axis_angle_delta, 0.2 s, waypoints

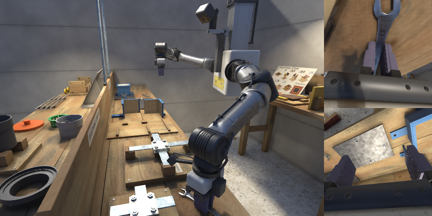R 483 -84 263, 0 0 -100, 0 100 0, 94. L 356 821 13, 0 0 -100, -72 -70 0, 13. Base. Camera 462 1196 394, 1 -96 -29, -100 -1 0

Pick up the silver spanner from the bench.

left position: 0.1 -0.1 0.6; rotation: 0.01 0.02 -1.00 0.3; gripper: 0.0
base: 0.0 0.0 0.0
